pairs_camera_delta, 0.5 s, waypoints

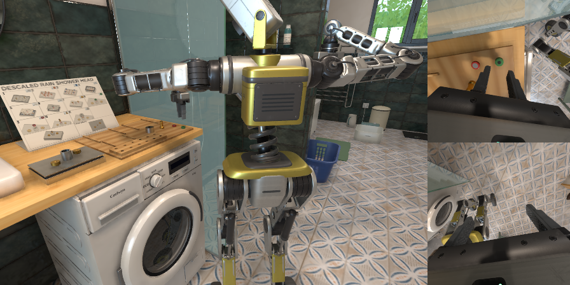R 487 -270 989, 2 93 37, 100 -4 5, 110. L -163 -136 1143, 2 93 37, 55 30 -78, 35. Base. Camera 1257, -2 -93 -37

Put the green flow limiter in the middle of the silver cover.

R: position x=+0 y=+0 z=+0 | L: position x=+4 y=+46 z=+20 rotation rx=+0.3 ry=+0.0 rz=-0.1 | base forward=+0 left=+0 turn_left=+0.0
